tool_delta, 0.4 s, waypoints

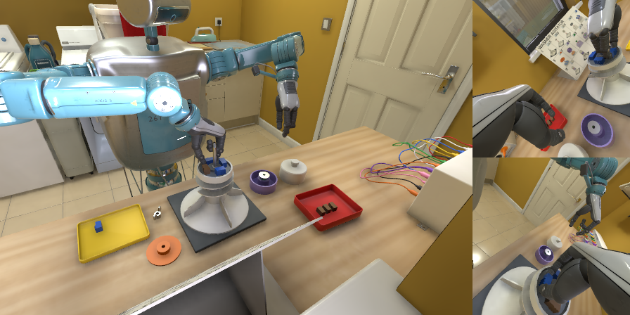R -55 358 525, 0 100 0, 86 0 51, 9, tips 15 29 124, 15 63 125, 7 45 63. L 152 319 638, 0 100 0, -19 0 98, 17, tips 15 -24 124, 15 -70 125, 7 -43 74. Base. Camera 1328, 2 56 83, 100 -4 0

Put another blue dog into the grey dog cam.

R500500500500500500502t500498500i500502500m500499501 L500500500500500500499t500500500i500500500m500500500 B500500500
